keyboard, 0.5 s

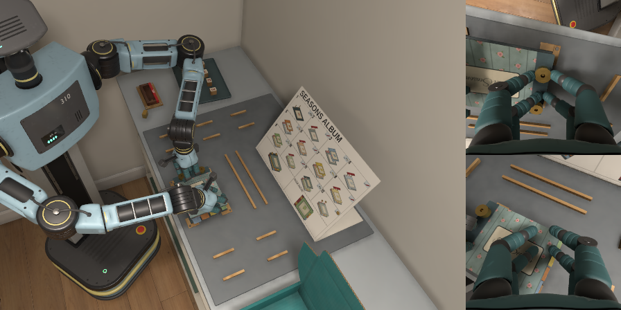R -15 1058 639, 40 77 50, 79 -1 -61, 17, tips 19 -16 131, 19 17 131, -19 16 131, -19 -16 131. L -117 1070 744, 0 100 -1, -57 1 82, 18, tips 20 17 131, 19 -18 131, -19 -8 128, -19 7 128. Base. Camera 1132, 3 79 61, 100 -4 0

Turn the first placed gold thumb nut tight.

L> d1 s2 e6 x15
